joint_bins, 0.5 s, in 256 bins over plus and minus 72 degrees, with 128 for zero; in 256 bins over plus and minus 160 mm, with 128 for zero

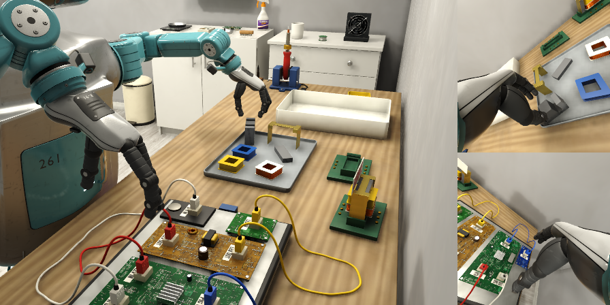R joints 122 49 -75 127 78 -97 76, 488 -172 235, 0 0 -100, 100 0 0, 96, tips 15 -12 123, 21 106 124, 4 106 125. L joints 114 130 -92 132 72 -64 29, 325 538 93, 0 0 -100, -91 -41 0, 42, tips 15 -18 125, 21 -75 126, 4 -75 125. Torso joints 165. Base. Camera 848 -512 516, -45 79 -43, 87 49 0

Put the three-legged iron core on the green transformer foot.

128 128 128 128 128 128 128 255 128 128 128 128 128 128 128 128 128 127 129 117 129 118 137 132 112 128 128 128 128 128 128 128 128 128 128 128 128 128
